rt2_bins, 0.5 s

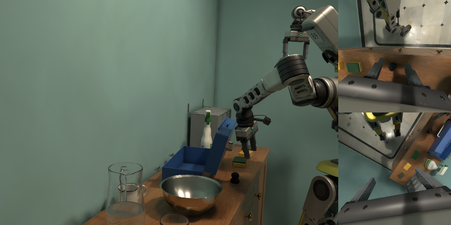R 341 15 554, 0 0 -100, 0 100 0, 110. L 132 390 159, 6 -29 -96, -52 81 -27, 58. Camera -985 1195 526, 92 -36 -16, -36 -93 3

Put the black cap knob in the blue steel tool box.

0 128 128 128 128 128 128 0 145 133 74 164 78 94 121
